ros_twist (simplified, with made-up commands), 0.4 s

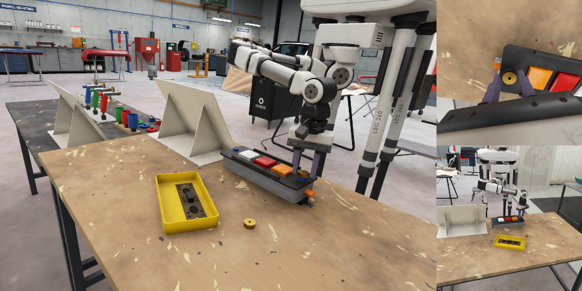R 599 140 97, 0 0 -100, 44 -90 0, 36. Base. Camera 1222 463 407, -63 -69 -36, -75 65 6

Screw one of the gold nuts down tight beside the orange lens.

twist: {linear: {x: -0.001, y: -0.001, z: 0.000}, angular: {x: 0.00, y: -0.01, z: 2.18}}
gripper: {position: 0.036}
cmd_vel: {linear: {x: 0.000, y: 0.000}, angular: {z: 0.000}}
